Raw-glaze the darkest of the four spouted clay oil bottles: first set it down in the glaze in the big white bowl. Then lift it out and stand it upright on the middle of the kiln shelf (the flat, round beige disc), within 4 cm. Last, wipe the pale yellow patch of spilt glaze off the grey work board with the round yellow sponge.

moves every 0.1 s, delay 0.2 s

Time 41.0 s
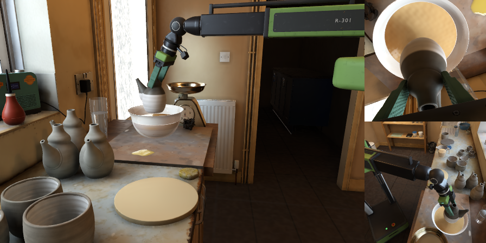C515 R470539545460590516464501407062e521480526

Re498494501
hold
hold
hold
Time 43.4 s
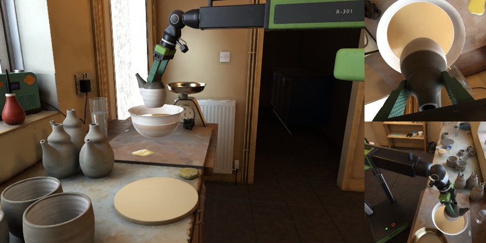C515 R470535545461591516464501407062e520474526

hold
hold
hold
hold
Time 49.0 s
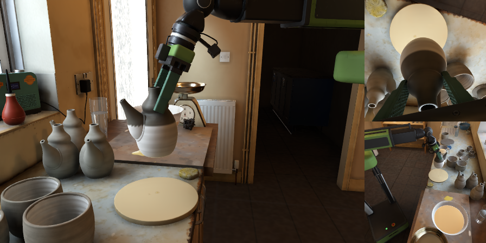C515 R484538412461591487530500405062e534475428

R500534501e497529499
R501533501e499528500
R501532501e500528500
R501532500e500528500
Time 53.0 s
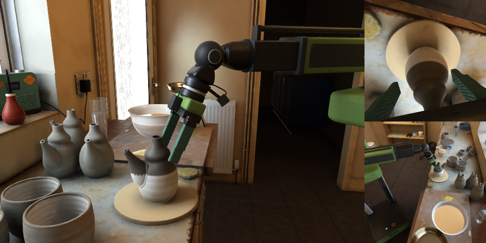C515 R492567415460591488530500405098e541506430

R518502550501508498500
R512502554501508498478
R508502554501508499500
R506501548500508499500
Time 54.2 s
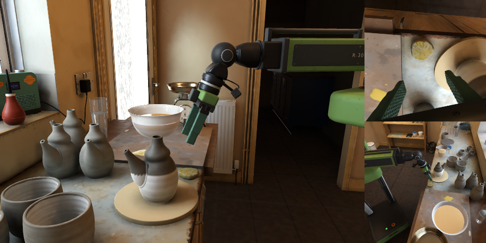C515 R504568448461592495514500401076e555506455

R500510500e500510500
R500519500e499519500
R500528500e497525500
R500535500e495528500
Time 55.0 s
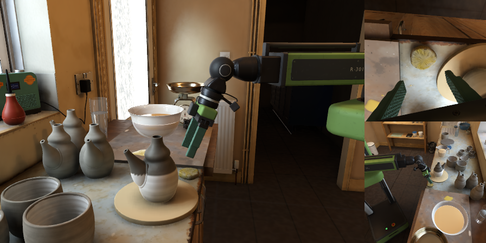C515 R504579448463593495514500401076e554516454

R500531500e501528500
R500526500e504528501
R500517500e504519501
hold
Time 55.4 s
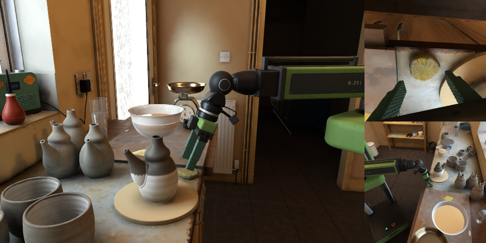C515 R504589448462593495514500401076e554526454

hold
hold
R500501500
R500506500e500506501
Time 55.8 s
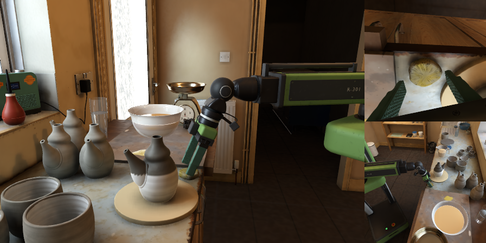C515 R504592448461592495514500401076e555531455

R500511500e500511501
R500514500e500514501
hold
hold
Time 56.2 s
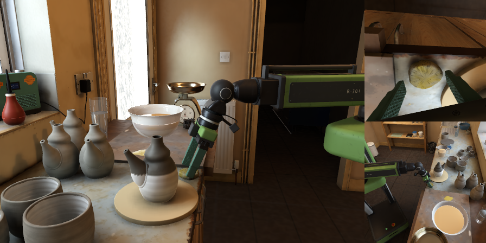C515 R504594447461592495514500401076e555532454

hold
hold
R500500500500500500469
hold
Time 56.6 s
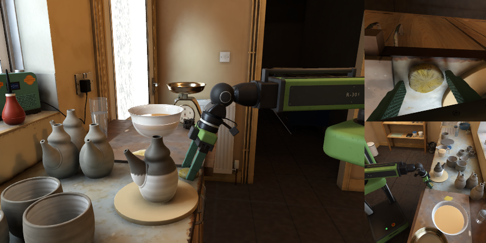C515 R504596448461592495514500401076e555535455

hold
hold
R500500500500500500497
hold
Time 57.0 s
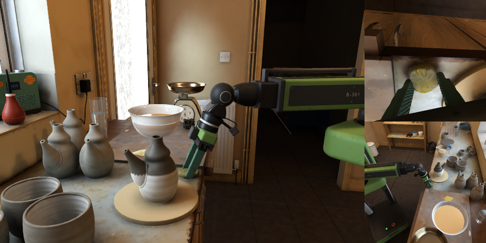C515 R504596448461592495514500401046e555535455

hold
hold
R500499500
R500495500e500495501
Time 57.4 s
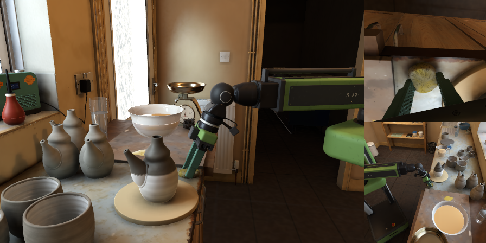C515 R504596447461592495514500401043e555535454

R500490500e499490501
R499489500e499489501
hold
hold
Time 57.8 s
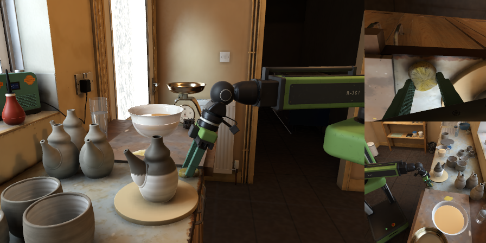C515 R504594447461592495514500401043e555533454

R500500501
hold
hold
R500500500
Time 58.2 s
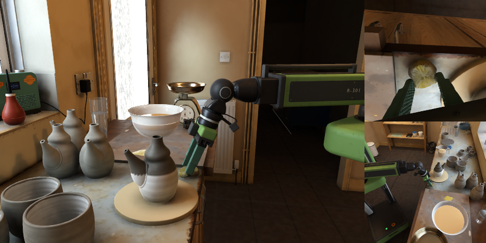C515 R504593448461592495514500401043e555531455

hold
R495495504499502505500
R490489508498504511500
R482486517498507513500
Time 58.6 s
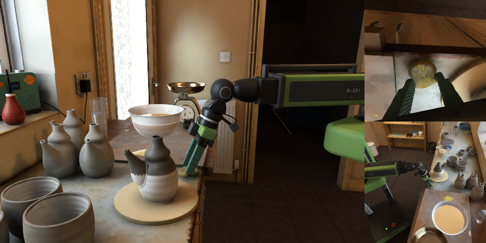C515 R504593448461592495514500401043e555532455

R477487524499510512500
R470492533500513507500
R466496538500516504500
R464498541500517502500
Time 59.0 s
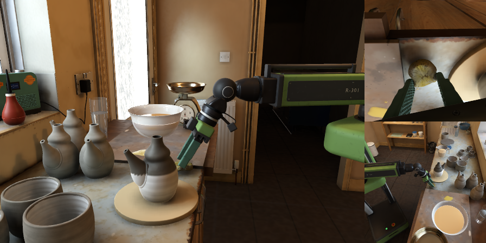C515 R498589453449586497505500400043e557532458

R466499540500517501500
R469501536500515499500
R473504533500514497500
R475507531499513494500
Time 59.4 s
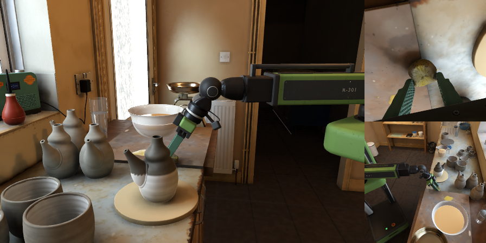C515 R486589467448585507486499401043e548532463

R477510530498512491500
R479511531498511490500
R483510532497509491500
R488507536498506494500
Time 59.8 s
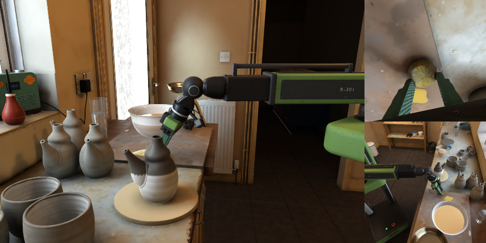C515 R478591477456589512472499404043e534532468

R494503538
R497501539
R498500537
R496500532
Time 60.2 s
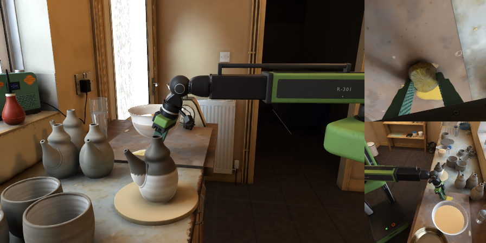C515 R474593489463592513465499406043e524532478

R493500526
R486500515
R479499506
R472500494
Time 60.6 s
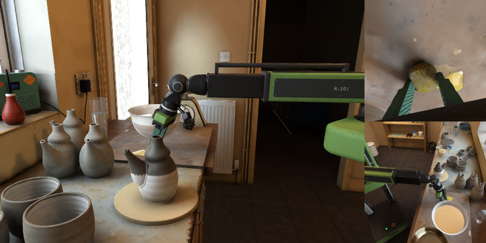C515 R472593500463592513465499406043e522532487

R469500485
R470500477
R472499473
R476499472
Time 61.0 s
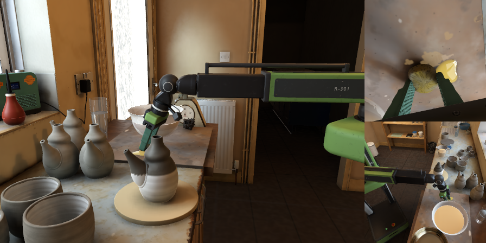C515 R463593498463592513465500406043e514532487

R479499474
R486500475
R495500478
R506500485
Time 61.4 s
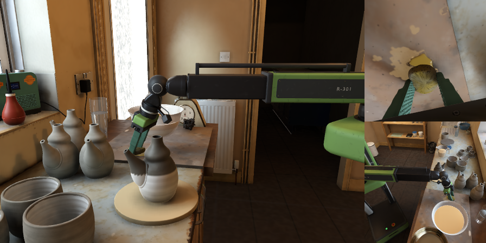C515 R455593489463592514465500406043e505532479

R514500494
R519500508
R521500518
R523500525
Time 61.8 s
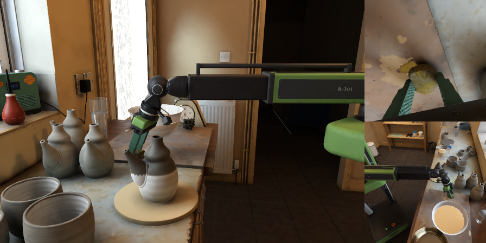C515 R457593484463592513465500406043e506532474

R523500527
R523500524
R521501518
R518501506
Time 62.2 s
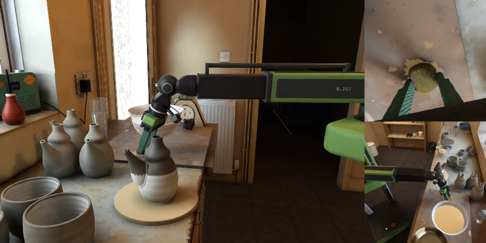C515 R465593492463592513465499406043e514532480

R514500495
R505500485
R495500480
R485500476
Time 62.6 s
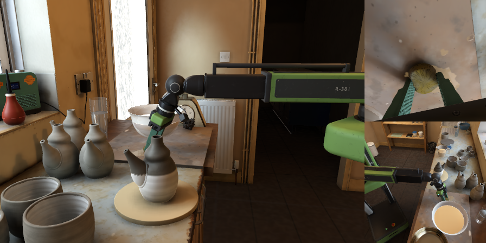C515 R471593494463592513465499406043e520532483

R480501473
R481500473
R485499475501499501500
R494495479502497504500
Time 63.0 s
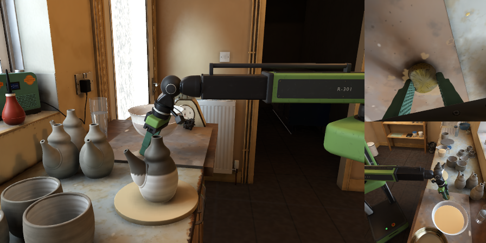C515 R466593486463592514465500406043e517532477

R504492481502495507500
R516489480502493510500
R524488478502491511500
R531490475502489509500
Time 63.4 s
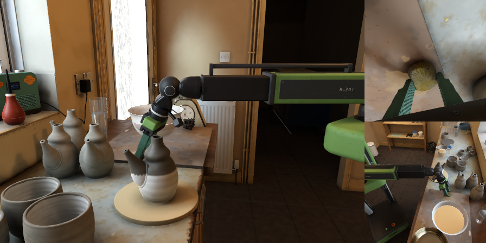C515 R464592478458590514468500405043e516532469

R535493472502487506500
R541497468501486503500
R546499464500484501500
R548500462500484500500
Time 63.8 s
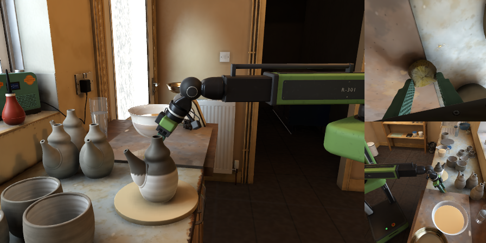C515 R475588469448585510481500402043e533532464

R546501464500484499500
R540502469500487498500
R534505473499489496500
R529510478500491491500
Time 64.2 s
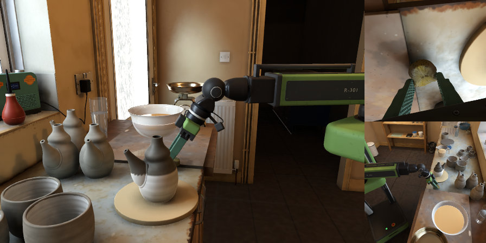C515 R491588457447585501499500400043e550532460

R526516482500492486500
R522518486501493483500
R518517490501495482500
R512511494501497487500
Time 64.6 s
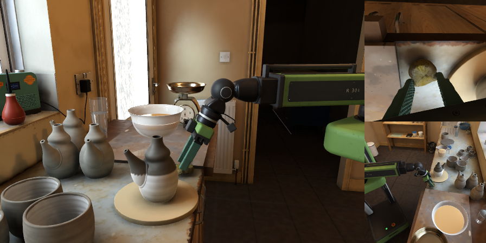C515 R501592449456590496510500401043e556532456

R506506497501499492500
hold
hold
hold
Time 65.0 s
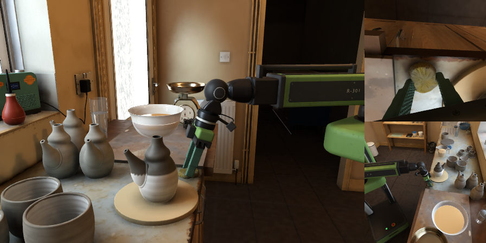C515 R505595447469595496513500401043e550532454

R500499501500500500533
hold
hold
R500500500
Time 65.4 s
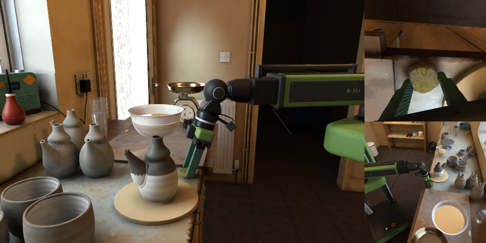C515 R505595447470595496513500401057e550532454

hold
hold
hold
hold
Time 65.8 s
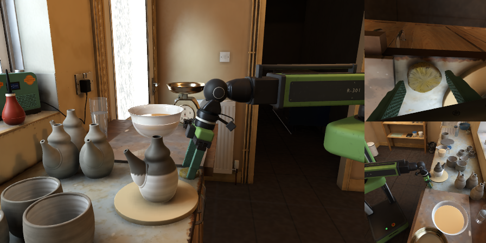C515 R505595448470595496513500401076e550531454

R500499500
R500493500e500494501
R500485500e500485501
R500475500e501478501
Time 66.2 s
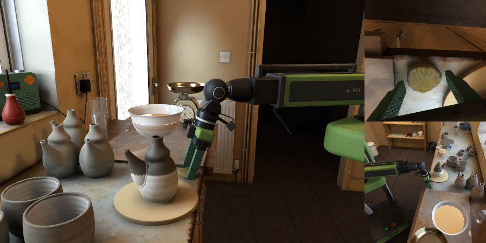C515 R505595448470595496513500401076e550531454

R500468500e503473501
R500465500e504471501
R500466500e503471501
R500466500e502472501
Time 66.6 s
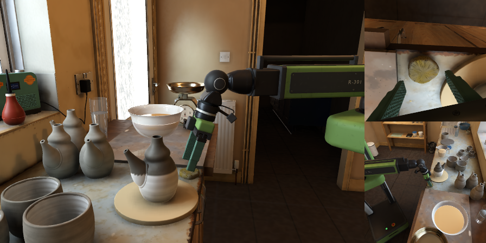C515 R505588447469595496513500401076e550525454

R500467500e500472501
R500467500e500472501
R500470500e498472500
R500477500e496476500
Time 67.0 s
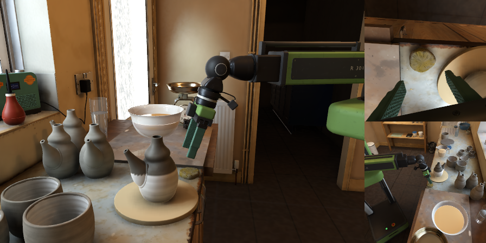C515 R505577447468595496513500401076e551515454

hold
hold
hold
hold
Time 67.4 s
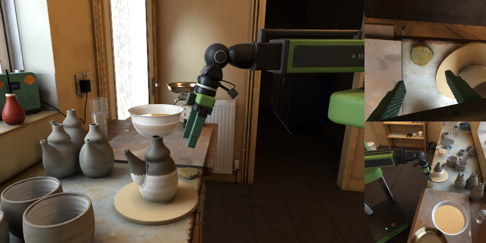C515 R505570447470595496513500401076e550507454

hold
hold
hold
hold
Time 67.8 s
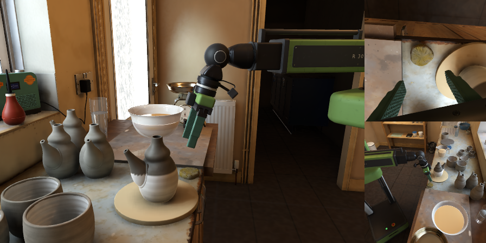C515 R505570447470595496513500401076e550507454

hold
hold
hold
hold
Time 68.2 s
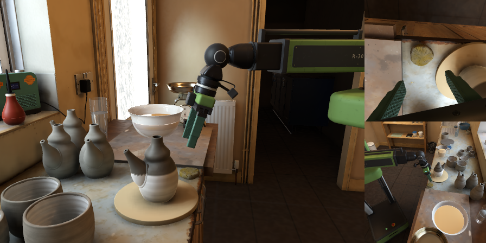C515 R505570447470595496513500401076e550507454

hold
hold
hold
hold
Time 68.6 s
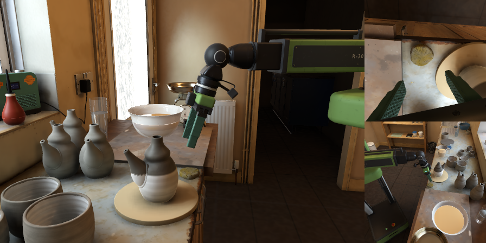C515 R505570447470595496513500401076e550507454

hold
